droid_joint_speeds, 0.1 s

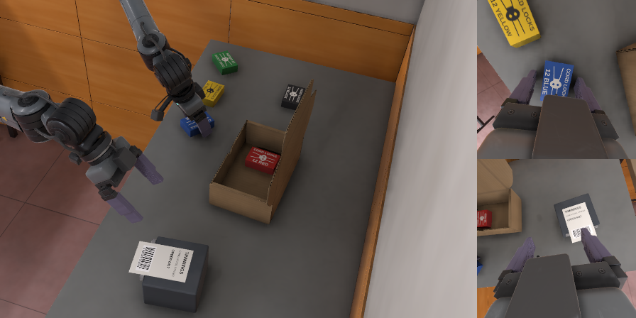R joints -20 -9 8 124 -6 -63 -6, 442 -260 176, 65 0 -76, 0 -100 0, 94. L joints 10 18 -52 90 11 -86 92, 409 137 19, 21 27 -94, 79 -61 0, 78. Torso joints 548. Camera 787 -932 1092, -16 66 -73, 95 30 6

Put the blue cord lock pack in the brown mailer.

[0.00, 0.00, 0.00, 0.00, 0.00, 0.00, 0.00, 0.00, 0.00, 0.00, 0.00, 0.00, 0.00, 0.00, 0.00, 0.57, 0.000]
